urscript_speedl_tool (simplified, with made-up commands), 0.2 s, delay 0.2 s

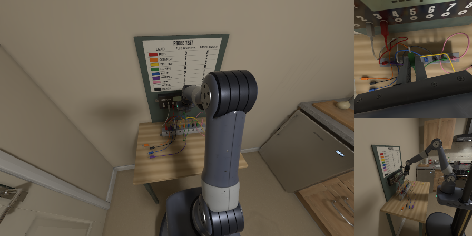R 45 532 593, -9 92 38, 94 -4 33, 12. Base. Head -8 45. Camera 1609, 0 71 71, 100 0 0

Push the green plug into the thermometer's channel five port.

speedl(in_tool([0.049, 0.009, 0.045, 0.00, 0.01, 0.12]), a=5)
rq_move(255)
set_base([0.000, 0.000, 0.00])
set_head([0.00, 0.00])
